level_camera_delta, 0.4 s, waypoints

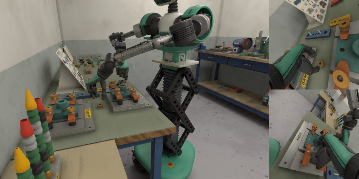R -61 282 977, 0 100 1, 17 1 -99, 11, tips 16 29 106, 18 64 108, 6 45 62, -10 43 56, -22 42 51. L -190 319 797, 0 100 0, 86 -1 -52, 38, tips 15 -20 125, 24 -73 125, 6 -73 126, -10 -40 66, -21 -39 59. Base. Camera 381, 0 33 94, 100 1 0

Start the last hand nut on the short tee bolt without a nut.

R502509499500500500489t500504498i501493497m500499501r500500500l500500500 L500500500500500500501t500501500i500500500m499501500r500500500l501500500 B500501500
